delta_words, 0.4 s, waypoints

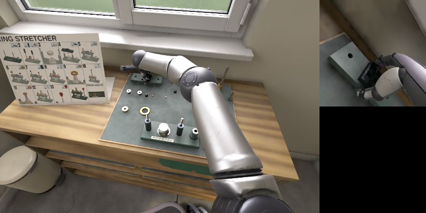R -67 512 597, 1 100 0, 17 0 98, 50, tips 12 8 105, 19 70 105, 5 70 105, -9 34 53. Base. Head -20 51. Camera 1348, 0 78 62, 100 0 0

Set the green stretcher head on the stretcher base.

R right 3 up 23 near 14 close 15t503537490i499479496m499479494r500500497 B500500500
